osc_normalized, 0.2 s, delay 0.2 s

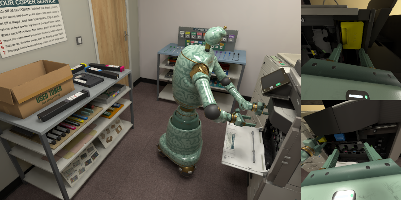R 503 -217 816, 96 26 -13, 26 -97 1, 78. L 690 63 772, 100 -6 -1, 0 -23 97, 53. Base. Camera 225 -1489 1629, -32 80 -50, 93 37 0

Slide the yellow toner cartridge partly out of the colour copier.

[-0.003, 0.001, 0.002, 0.000, 0.000, 0.000, -0.42, -0.073, 0.007, 0.005, 0.003, -0.005, 0.006, 0.21, -0.005, 0.002, 0.005]
